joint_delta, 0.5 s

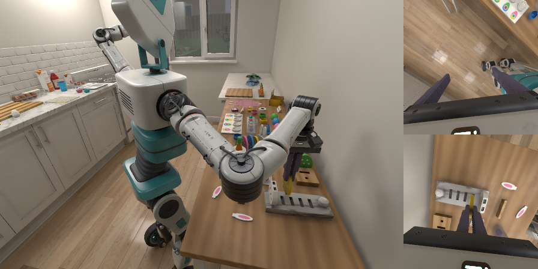R joints 128 103 -117 114 -93 102 -35, 308 -501 132, 1 0 -100, -74 67 -1, 9. L joints 21 134 1 106 138 -100 12, 279 415 383, 0 0 -100, 0 -100 0, 128. Torso joints 389. Base. Camera -217 -755 591, 48 73 -48, 82 -57 -4

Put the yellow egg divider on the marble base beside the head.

R470528486513472467523492 L500500500501499501500500
